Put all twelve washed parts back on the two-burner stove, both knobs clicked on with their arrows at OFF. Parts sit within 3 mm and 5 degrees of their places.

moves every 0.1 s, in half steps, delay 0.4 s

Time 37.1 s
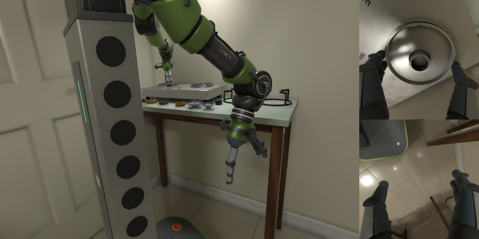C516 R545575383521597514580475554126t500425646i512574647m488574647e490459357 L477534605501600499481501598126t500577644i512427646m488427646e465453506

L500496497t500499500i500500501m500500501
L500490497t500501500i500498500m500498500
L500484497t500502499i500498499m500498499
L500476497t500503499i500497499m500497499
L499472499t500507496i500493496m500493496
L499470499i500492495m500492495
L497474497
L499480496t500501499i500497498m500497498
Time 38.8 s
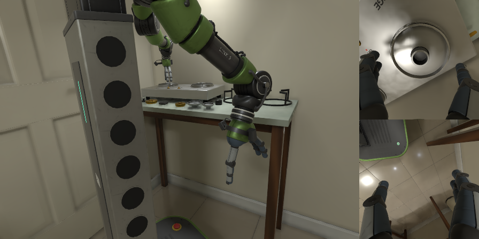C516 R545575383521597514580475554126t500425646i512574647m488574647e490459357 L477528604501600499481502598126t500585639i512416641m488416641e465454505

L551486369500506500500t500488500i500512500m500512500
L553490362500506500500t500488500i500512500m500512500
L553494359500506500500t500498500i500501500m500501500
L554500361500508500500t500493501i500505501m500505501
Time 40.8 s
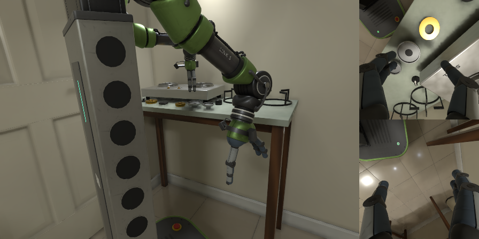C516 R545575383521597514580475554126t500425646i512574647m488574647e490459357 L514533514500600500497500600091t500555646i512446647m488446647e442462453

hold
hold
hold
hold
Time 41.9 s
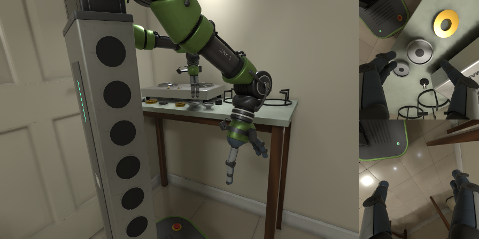C516 R545575383521597514580475554126t500425646i512574647m488574647e490459357 L516539508500600500498500600091t500555646i512446647m488446647e441462455

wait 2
L497516500
L497532500
L497550500500500503500
L497558500
L499554499
L499540499
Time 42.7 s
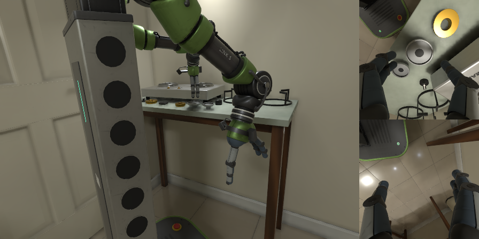C516 R545575383521597514580475554126t500425646i512574647m488574647e490459357 L516540508500600500498500600091t500555646i512446647m488446647e441462455

L499524499
hold
hold
hold
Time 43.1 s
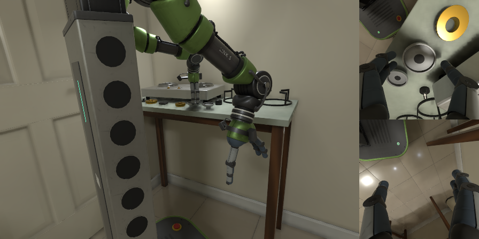C516 R545575383521597514580475554126t500425646i512574647m488574647e490459357 L516548508499600500498500600091t500555646i512446647m488446647e444463456

hold
Lt500497500i500504500m500504500
hold
Lt500497500i500505500m500505500
Lt500496500i500505500m500505500
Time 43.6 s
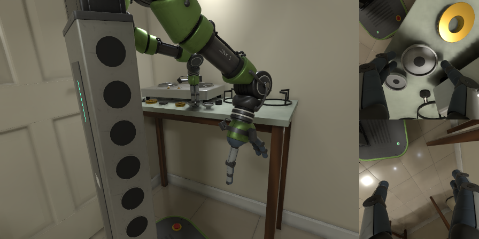C516 R545575383521597514580475554126t500425646i512574647m488574647e490459357 L516550508499600500498500600089t500554646i512448647m488448647e444463456

Li500505500m500505500
Lt500496500i500505500m500505500
Lt500496500i500505500m500505500
Lt500496500i500505500m500505500
Lt500496500i500505500m500505500
Lt500496500i500505500m500505500
Lt500501500i500501500m500499500
Lt500495500i500504500m500504500
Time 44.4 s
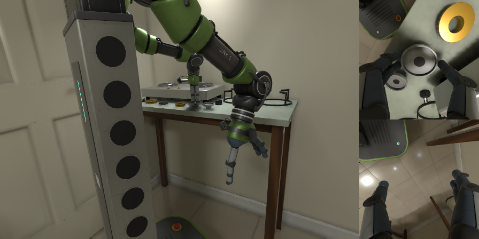C516 R545575383521597514580475554126t500425646i512574647m488574647e490459357 L516550508499600500498500600073t500547646i512457647m488457647e444463456

Lt500488499i500508499m500509499
Lt500483498i500512499m500513499
L500498500
L500488500t500483497i500514498m500514498
L499474501t500484498
L497446506
L494420514
L487396533501498499500
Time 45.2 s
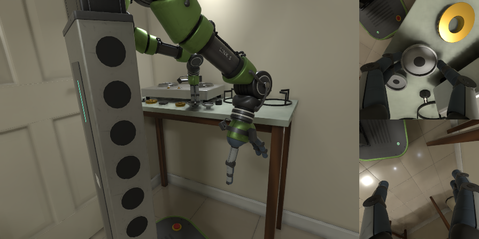C516 R545575383521597514580475554126t500425646i512574647m488574647e490459357 L516550508499600500498500600068t500544646i512459647m488458647e444463456

L475386555500496500500
L464392582500494500500
L457406604500494500500
L449426622500494500500
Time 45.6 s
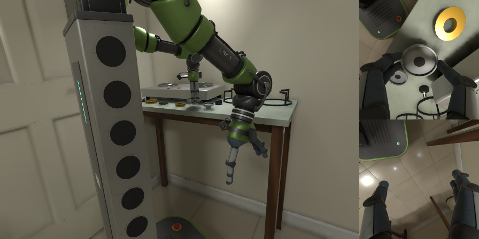C516 R545575383521597514580475554126t500425646i512574647m488574647e490459357 L516544509499600500498500600068t500544645i512459647m488459647e443463455

L446444633501492501500
L443460639501492501500
L443472642503492500500
L441480643503492500500
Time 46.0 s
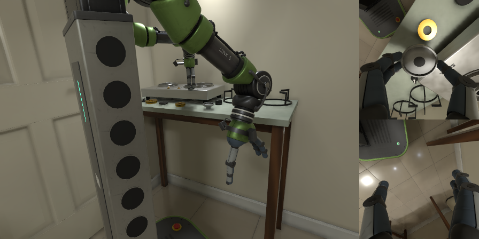C516 R544575383521597514580475554126t500425646i512574647m488574647e490459357 L511528520500600499495501600068t500544645i512459647m488459647e443462452

L440488645501492501500
L440492645501492501500
L440496645501492501500
L440498645503492500500
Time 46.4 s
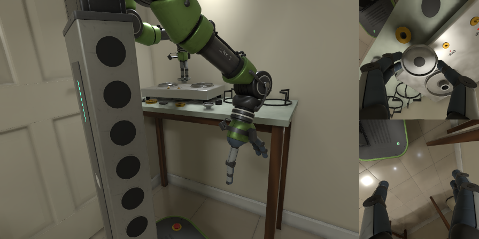C516 R545575383521597514580475554126t500425646i512574647m488574647e490459357 L503520541500600499491501600068t500544645i512459647m488459647e452464456

L440498645503492500500
L440498642
L441496640500494500500
L445494632500494500500
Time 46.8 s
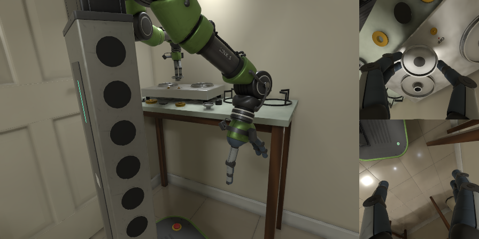C516 R545575383521597514580475554126t500425646i512574647m488574647e490459357 L494519563500600499487501599068t500544645i512459647m488459647e460464468

L449492619
L459490594
L470490568503498500500
L483492537
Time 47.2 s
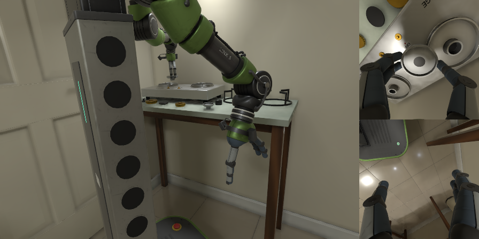C516 R545575383521597514580475554126t500425646i512574647m488574647e490459357 L485520586500600499484501599068t500544645i512459647m488459647e464461486

L491494517
hold
hold
hold
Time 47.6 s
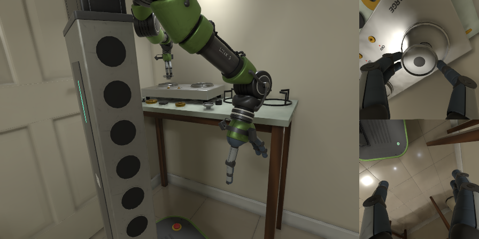C516 R545575383521597514580475554126t500425646i512574647m488574647e490459357 L478519603500600499482501598068t500544645i512459647m488459647e465455501

hold
hold
L499494496
L500494494
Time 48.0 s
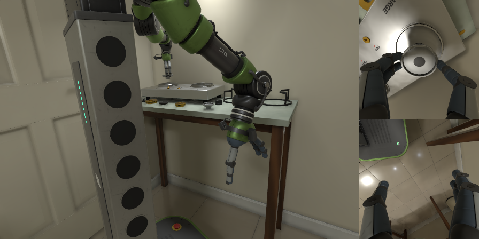C516 R545575383521597514580475554126t500425646i512574647m488574647e490459357 L477519605500600500481500598068t500544645i512459647m488459647e465454503

hold
hold
hold
hold
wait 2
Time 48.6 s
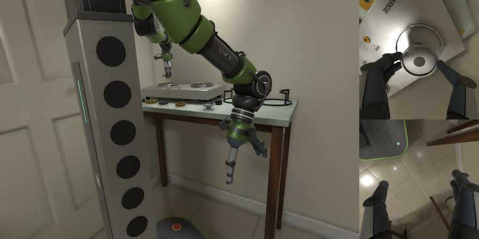C516 R545575383521597514580475554126t500425646i512574647m488574647e490459357 L477518605500600500481500598068t500544645i512459647m488459647e465454503

hold
L496504496
L495514494500498500500
L495526494
L496530496
L497528497
L497522497
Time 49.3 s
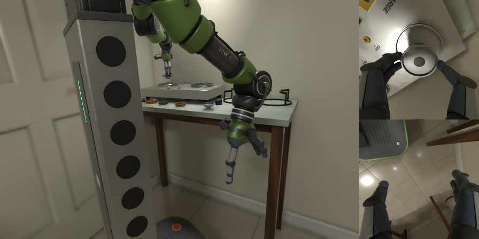C516 R545575383521597514580475554126t500425646i512574647m488574647e490459357 L477519605500600500481500598068t500544645i512459647m488459647e465454503

L499518499
L500516497
L500514497
L500514497
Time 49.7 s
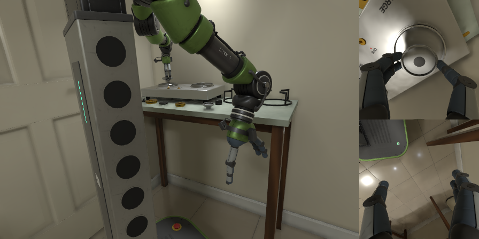C516 R545575383521597514580475554126t500425646i512574647m488574647e490459357 L477524604500600499481500598068t500544645i512459647m488459647e465454503

L500514497
L500512497
hold
L499502496
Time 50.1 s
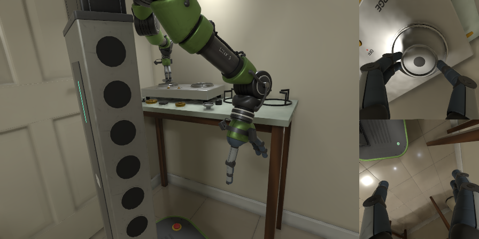C516 R545575383521597514580475554126t500425646i512574647m488574647e490459357 L477527605500600500480500598068t500544645i512459647m488459647e465454504

hold
hold
hold
hold
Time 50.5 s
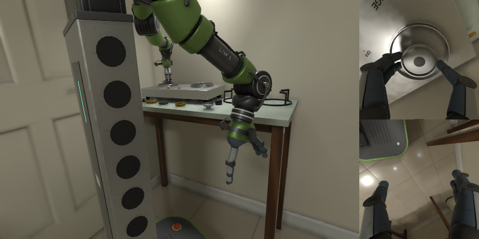C516 R545575383521597514580475554126t500425646i512574647m488574647e490459357 L477529605499600500480500598068t500544645i512459647m488459647e465454505

hold
L499498496
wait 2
Lt500492500i500507500m500507500
L499494499t500499500i500500501m500500501
L500478497t500501500i500498500m500498500
L497458494t500502500i500497500m500497500
L487434474500498500500t500503500i500497500m500497500
L475420449500496500500t500507500i500492500m500493500
L457434415500492500500t500509500i500489500m500490500
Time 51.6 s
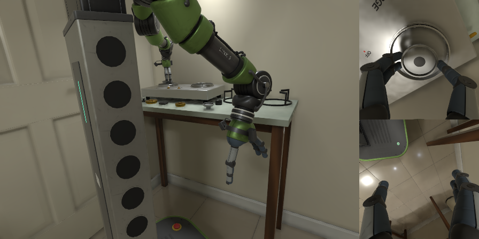C516 R545575383521597514580475554126t500425646i512574647m488574647e490459357 L477529604500600500480500598069t500545645i512459647m488458647e465454504

L445458390500490500500
L436490374500488500500t500503500
L434514368500488500500
L434534368500488500500
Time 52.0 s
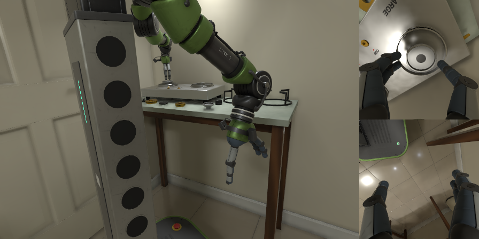C516 R545575383521597514580475554126t500425646i512574647m488574647e490459357 L475521602500600500480500598077t500549645i512455647m488454647e464456500

L434548371500488500500
L439564377500488500500
L441576386500488500500
L455588406500490500500
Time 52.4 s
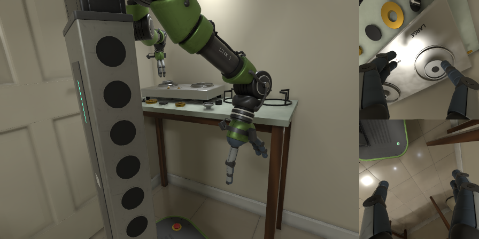C516 R544575383521597514580475554126t500425646i512574647m488574647e490459357 L467517585500600500474500597092t500555645i512446647m488446647e460462482

L465590429500492500500
L481580458499494501500
L491564481
L499540496
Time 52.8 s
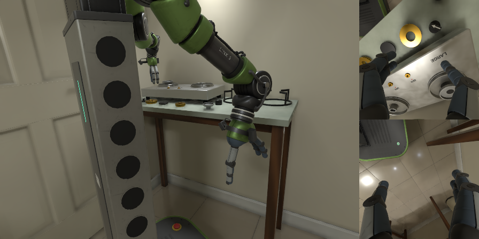C516 R544575383521597514580475554126t500425646i512574647m488574647e490459357 L457526565500600500468500595092t500555645i512446647m488446647e457464463

L500520500500498500500
hold
hold
hold
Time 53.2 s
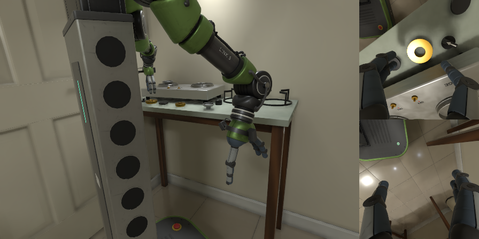C516 R544575383521597514580475554126t500425646i512574647m488574647e490459357 L452539557500600500464500593092t500555645i512446647m488446647e457464456

hold
hold
L500500500
L500500503
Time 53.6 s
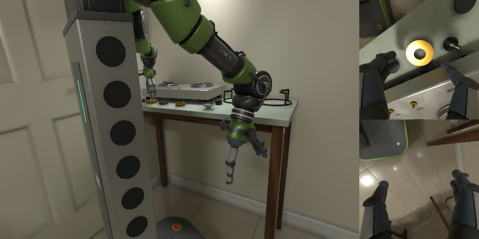C516 R544575383521597514580475554126t500425646i512574647m488574647e490459357 L452542557500600500464500593092t500555645i512446647m488446647e457464457

hold
hold
hold
hold
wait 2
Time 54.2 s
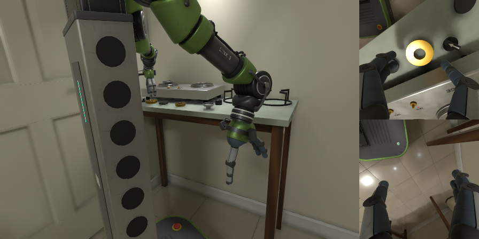C516 R544575383521597514580475554126t500425646i512574647m488574647e490459357 L452542557500600500464500593092t500555645i512446647m488446647e457464457

hold
L500516497
L500532497
L499550499
L500558500500502500500
L500552500
L500540500
L499524499
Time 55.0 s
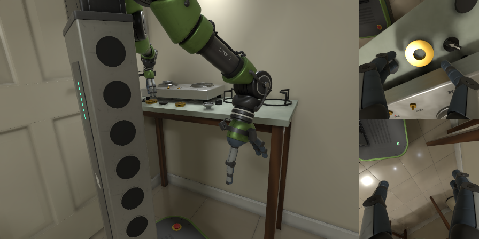C516 R544575383521597514580475554126t500425646i512574647m488574647e490459357 L452544557500600500463500593092t500555645i512446647m488446647e457464458

hold
hold
hold
hold
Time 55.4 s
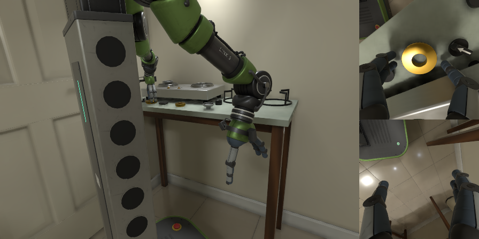C516 R544575383521597514580475554126t500425646i512574647m488574647e490459357 L453552557500600499464500593092t500555645i512446647m488446647e457464461

Lt500495500i500504500m500504500
hold
Lt500495500i500504500m500504500
Lt500495500i500504500m500504500
Lt500495500i500504500m500504500
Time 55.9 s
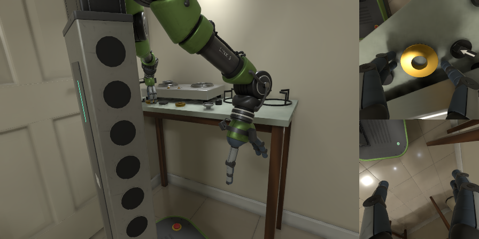C516 R544575383521597514580475554126t500425646i512574647m488574647e490459357 L452553557500600500464500593092t500555645i512446647m488446647e457464462

Lt500495500i500504500m500504500
Lt500495500i500504500m500504500
Lt500499500i500504500m500504500
Lt500501500i500504500m500504500
Li500505500m500505500
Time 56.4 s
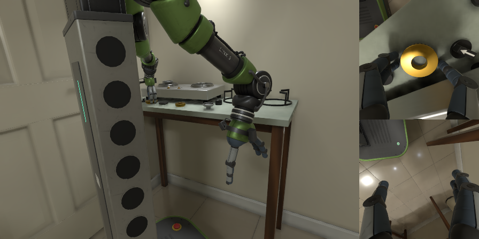C516 R544575383521597514580475554126t500425646i512574647m488574647e490459357 L452553557500600500464500593079t500547645i512451647m488452647e457464462

Lt500499500i500500499m500500499
Lt500492500i500504500m500504500
Lt500485499i500508500m500508500
Lt500481498i500513499m500513499
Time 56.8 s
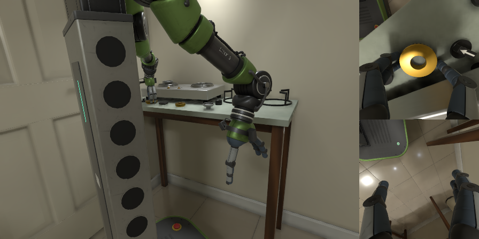C516 R544575383521597514580475554126t500425646i512574647m488574647e490459357 L452553557500600500464500593073t500545645i512455647m488455647e457464462

L501494499t500483498
L501484499t500482497i500516498m500515498
L501462499
L500436500501500499500
L501408504
